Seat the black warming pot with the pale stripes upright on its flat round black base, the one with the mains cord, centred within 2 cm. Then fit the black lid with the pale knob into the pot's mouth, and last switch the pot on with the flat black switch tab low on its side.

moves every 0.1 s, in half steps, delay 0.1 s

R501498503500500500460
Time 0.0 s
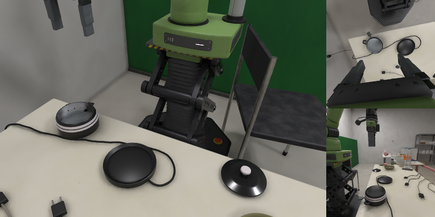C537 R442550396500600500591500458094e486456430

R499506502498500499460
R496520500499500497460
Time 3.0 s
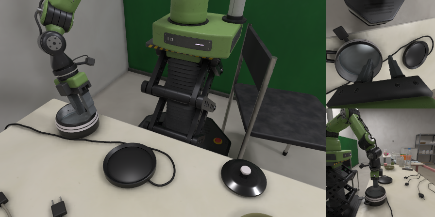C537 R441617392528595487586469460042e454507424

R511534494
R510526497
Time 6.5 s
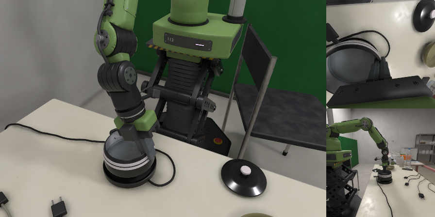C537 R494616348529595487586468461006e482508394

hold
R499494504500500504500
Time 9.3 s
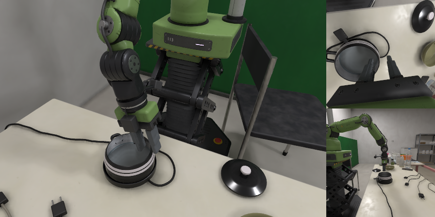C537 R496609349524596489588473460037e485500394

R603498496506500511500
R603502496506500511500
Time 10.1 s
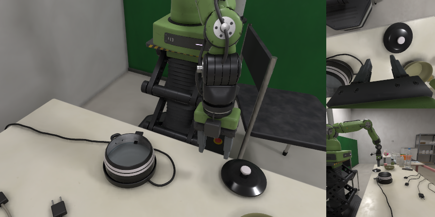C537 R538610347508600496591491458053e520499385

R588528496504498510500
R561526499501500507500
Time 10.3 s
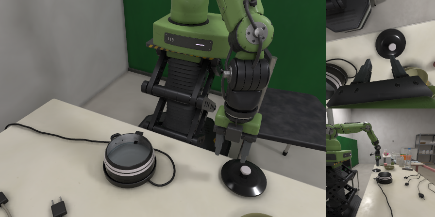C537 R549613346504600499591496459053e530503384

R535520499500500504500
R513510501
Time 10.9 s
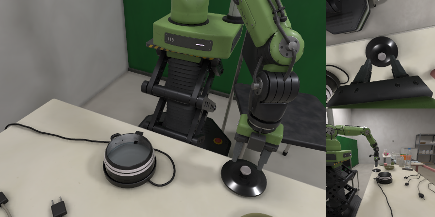C537 R558618346500600500591500459053e539510384

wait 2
R497496503
hold
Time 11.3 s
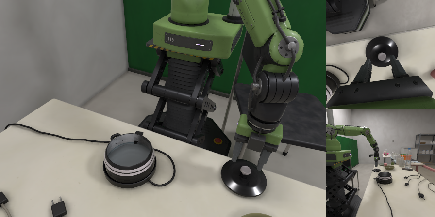C537 R558618346500600500591500459053e539510384

hold
hold
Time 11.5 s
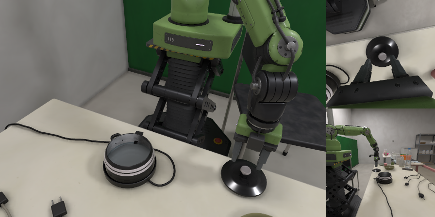C537 R558618346500600500591500459053e539510384

R502508501
R503522499
R503534499
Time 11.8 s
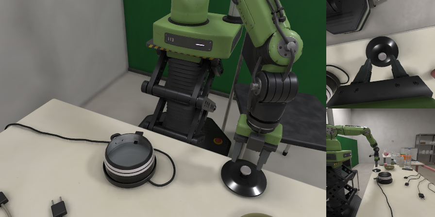C537 R558618346500600500591500459053e539511384

R503540499
R502534501
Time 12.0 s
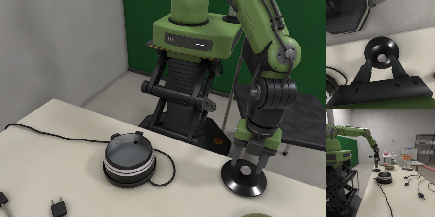C537 R558622346500600500591500459053e540514384

R501522503
hold
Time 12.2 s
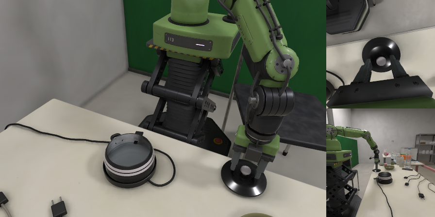C537 R559626345500600500591500459053e541519384

R499500502
hold
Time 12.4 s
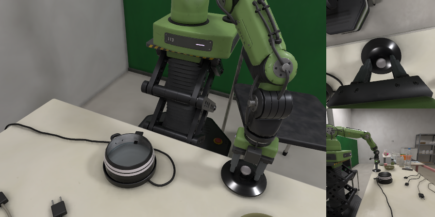C537 R559628346500600500591500459053e541520384

R499498502500502500460
R499498502500502500460
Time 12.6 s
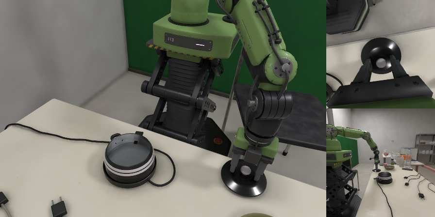C537 R559628345500600500591500459053e541520384

R499498502500500500460
R499496502
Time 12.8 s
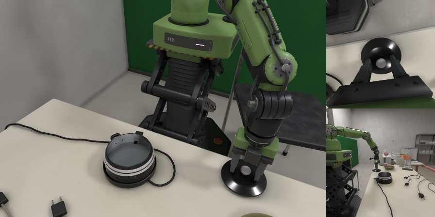C537 R559628345500600500591500458053e541520384

R499496502498500499460
R499496502498500499463
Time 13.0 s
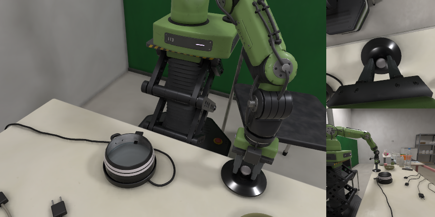C537 R559628345500600500591500459030e541520384

R499498502500500500500
hold
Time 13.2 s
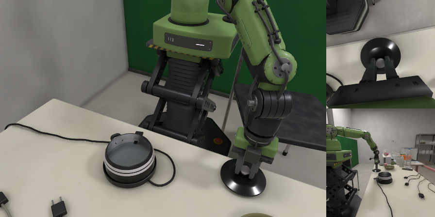C537 R559628345500600500591500458025e541520384

hold
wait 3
R490484503
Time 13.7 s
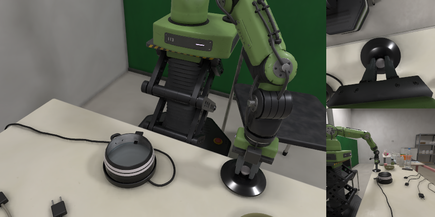C537 R559628345500600500591500458025e541520384

R479466504
R461442506
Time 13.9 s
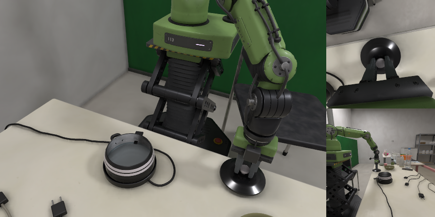C537 R557626345500600500591500458025e540519383

R442424509
R424420513
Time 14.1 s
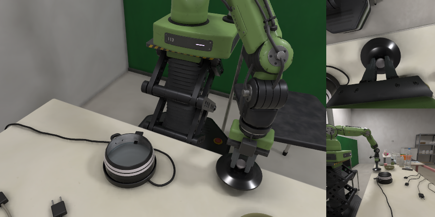C537 R553620346500600500591500459025e537513383

R413428513e432430509
R404442513
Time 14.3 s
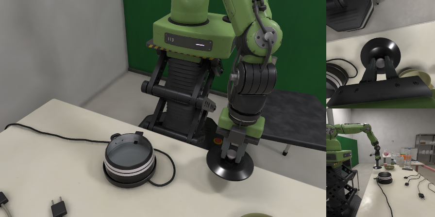C537 R544612347500600500591500459025e531504384

R399454515
R393468515
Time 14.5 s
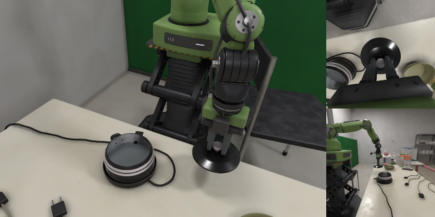C537 R534606348500600500591500459025e523497385

R388478515
R390490516
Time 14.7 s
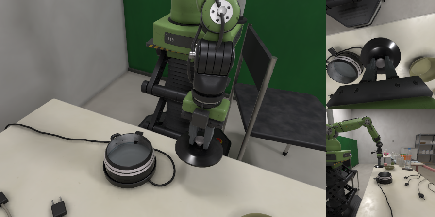C537 R523604350500600500591500459025e516493387

R388494515
R388498515
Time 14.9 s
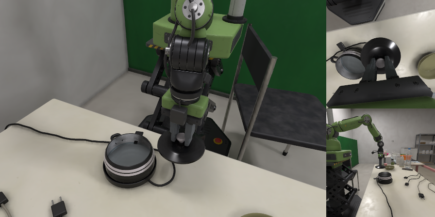C537 R511603351500600500591500459025e509491388

R391498514
R390506516
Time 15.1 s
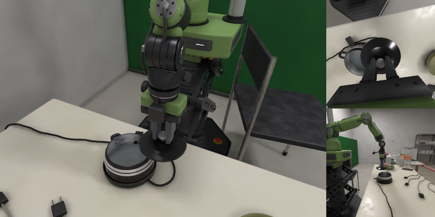C537 R499603352500600500591500458025e503491390

R400512514
R425514511
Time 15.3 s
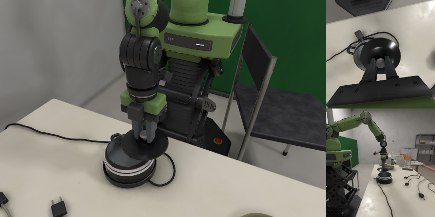C537 R488604354500600500591500459025e497492391

R451510508
R476506506
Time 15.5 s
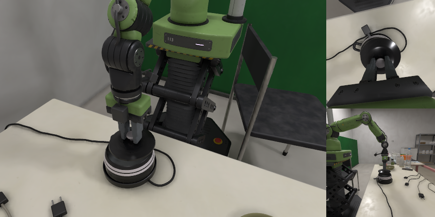C537 R482605354500600500591500458025e492495392

hold
hold
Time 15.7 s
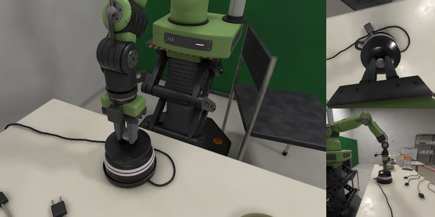C537 R479606355500600500591500458025e491496393

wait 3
R502496501
hold
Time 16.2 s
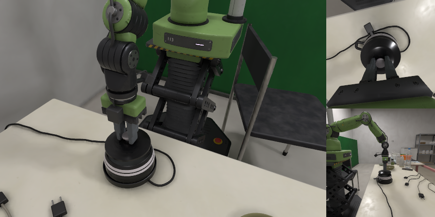C537 R479606355500600500591500458025e491496393

hold
hold
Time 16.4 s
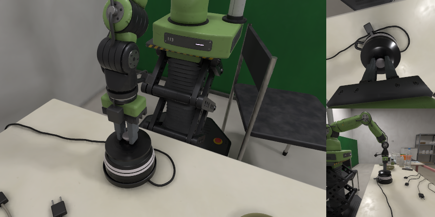C537 R479606355500600500591500458025e491496393

R499504502
R499512502
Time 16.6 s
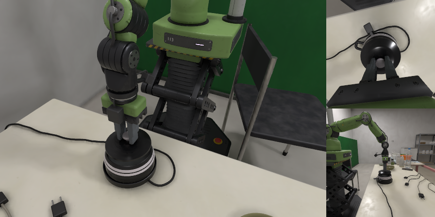C537 R479606354500600500591500458025e491496393

R499518502
R501518503
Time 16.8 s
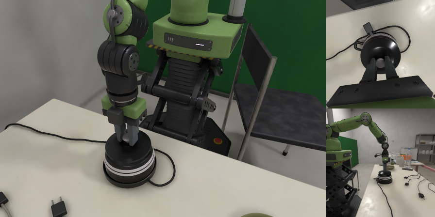C537 R479608354500600500591500458025e491497392

R501514503
R499510502
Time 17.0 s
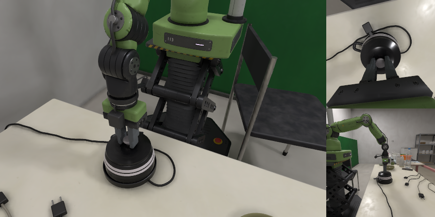C537 R479610355500600500591500458025e491499392

hold
hold
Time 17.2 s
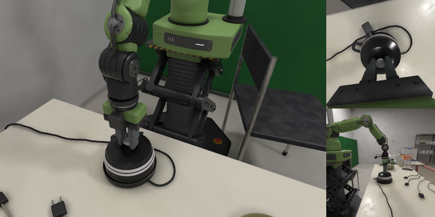C537 R479611355500600500591500458025e490500392

hold
R499498502
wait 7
R499498502500500500515
hold
hold
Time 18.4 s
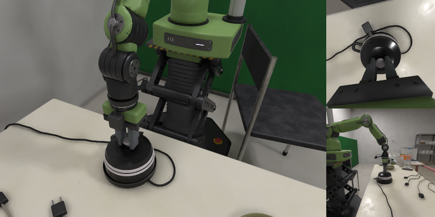C537 R479611354500600500591500458025e490500392

hold
hold
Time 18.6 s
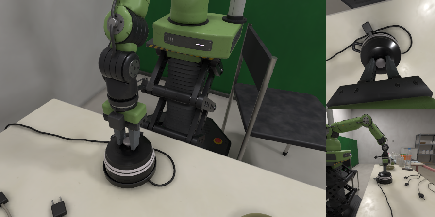C537 R479611355500600500591500458038e490500392

hold
R501494503
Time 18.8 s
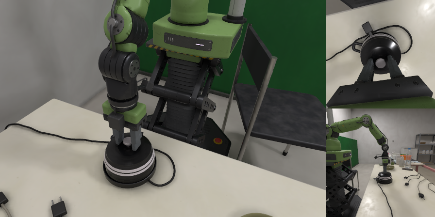C537 R479611355500600500591500458040e490500392

R501480503
R503466510
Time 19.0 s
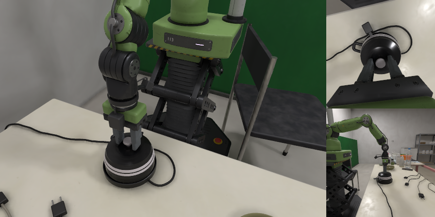C537 R479611355500600500591500458040e491500392

R505464536
R511470565498500499460
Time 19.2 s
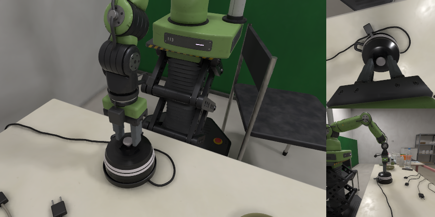C537 R480607356500600500591500459040e491497392

R517484591
R520506601
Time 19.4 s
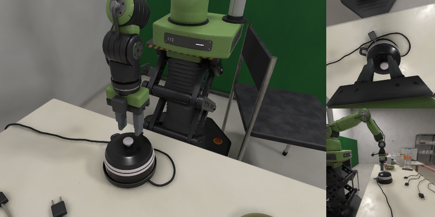C537 R481604364500600499591500459040e490491395

R515538586
R509562558
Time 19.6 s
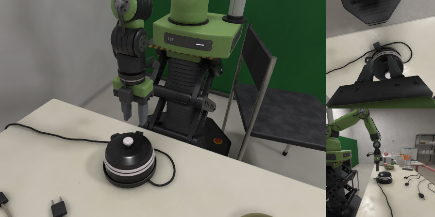C537 R483606374500600499591500459035e489487398

R506560528
R503544510
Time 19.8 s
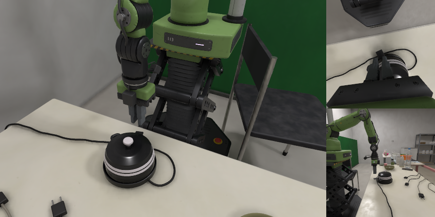C537 R484614379500600500591500458006e487491397

R499520502
hold
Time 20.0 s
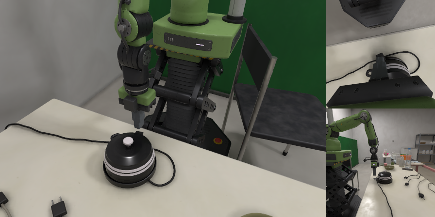C537 R484618379500600500591500458000e486495396

R499498502
hold
R502500501
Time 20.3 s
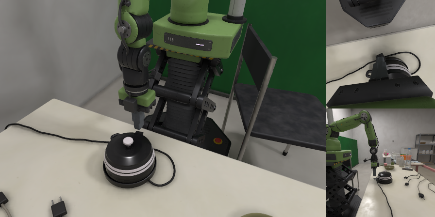C537 R484618380500600500591500458000e486496395

R502506501
R502514501
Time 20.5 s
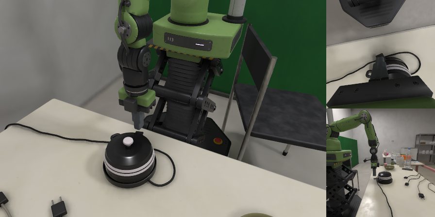C537 R484618380500600500591500458000e486496395

R502522501
R500526500
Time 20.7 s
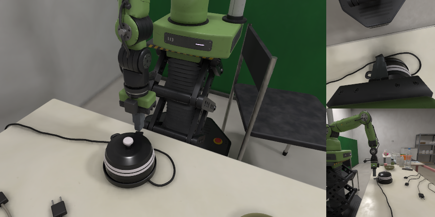C537 R484620380500600500591500458000e486498395

R499524502
R499518502
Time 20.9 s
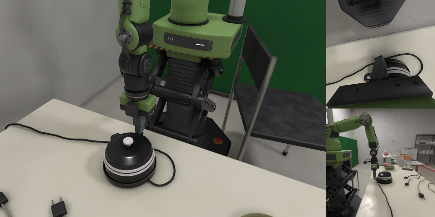C537 R484623379500600500591500458000e485501394

R501512503
R501508503
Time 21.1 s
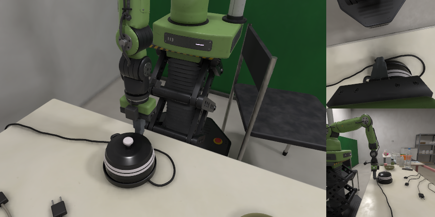C537 R484625379500600500591500458000e485503394

R500504500
hold
